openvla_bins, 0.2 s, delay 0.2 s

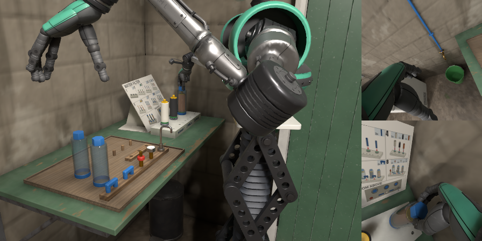R 8 -207 1748, -2 95 30, -24 -30 92, 36, tips 14 22 124, 24 73 125, 7 73 125, -10 41 60, -22 41 55. L -204 -87 535, -1 95 30, 100 3 -7, 96, tips 15 12 123, 21 -106 124, 4 -106 125, -13 -107 122, -28 -104 102. Base. Camera 542, 1 -95 -30

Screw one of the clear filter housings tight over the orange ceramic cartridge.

128 128 128 128 121 126 46 128 134 126 128 124 128 128 126 127 128 128 127 128 128 127 128 128 128 128 128 128 255 128 128 128 128 128 128 128 128 128 128 128 128 128 128 128 128 128 128
